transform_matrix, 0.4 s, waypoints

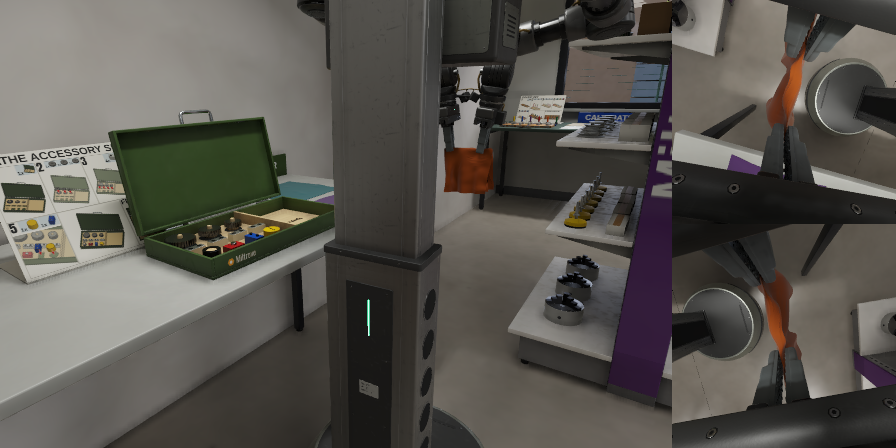R 432 -44 212, 5 15 -99, 100 -1 5, 6. L 430 47 212, 5 -16 -99, -100 1 -5, 4. Base. Camera -862 -368 391, 80 52 -30, 53 -85 -2
right matrix: -0.002 0.999 0.048 0.432 0.988 -0.006 0.153 -0.044 0.153 0.047 -0.987 0.212; gripper: 0.006
left matrix: -0.015 -0.999 0.052 0.430 -0.988 0.007 -0.156 0.047 0.155 -0.054 -0.986 0.212; gripper: 0.004
base: 0.000 0.000 0.000

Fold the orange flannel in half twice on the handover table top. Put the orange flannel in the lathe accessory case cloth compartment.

right matrix: -0.010 0.999 0.048 0.431 0.988 0.002 0.154 -0.045 0.154 0.049 -0.987 0.213; gripper: 0.007
left matrix: -0.008 -0.999 0.050 0.428 -0.987 0.000 -0.160 0.046 0.160 -0.051 -0.986 0.214; gripper: 0.001
base: 0.113 0.000 0.001
